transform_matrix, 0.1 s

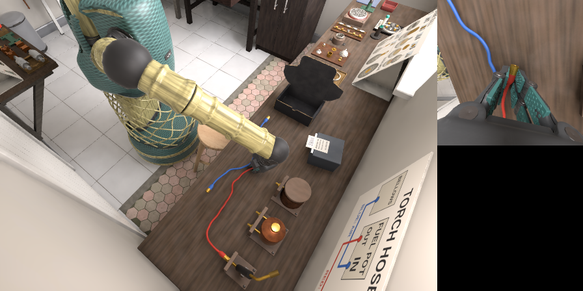R 787 -380 23, -18 17 -97, 71 -66 -25, 15. Base. Camera 805 -814 889, -20 47 -86, 93 37 -2
matrix: 0.682 0.708 -0.182 0.787 0.731 -0.662 0.166 -0.380 -0.003 -0.247 -0.969 0.023; gripper: 0.015
base: 0.000 0.000 0.000

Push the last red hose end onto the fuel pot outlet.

matrix: 0.682 0.708 -0.184 0.787 0.731 -0.662 0.166 -0.381 -0.004 -0.248 -0.969 0.026; gripper: 0.000
